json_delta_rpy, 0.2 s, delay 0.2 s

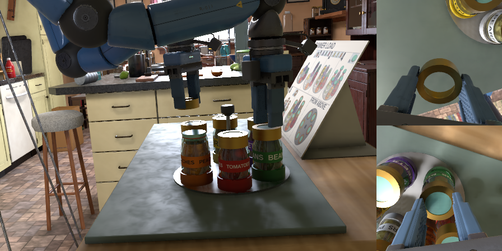R 626 -114 133, -1 0 -100, 45 -89 0, 38. L 462 99 145, 4 -1 -100, -53 -85 -1, 55. Base. Camera 511 -882 290, -5 98 -20, 100 4 -7

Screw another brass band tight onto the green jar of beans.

{"right": {"position": {"x": -28.9, "y": -40.8, "z": 6.0}, "rotation": {"roll": -0.7, "pitch": 0.5, "yaw": 15.0}, "grip": 0.87}, "left": {"position": {"x": 1.3, "y": -7.6, "z": 0.6}, "rotation": {"roll": 0.0, "pitch": 0.2, "yaw": -0.5}, "grip": 0.48}}
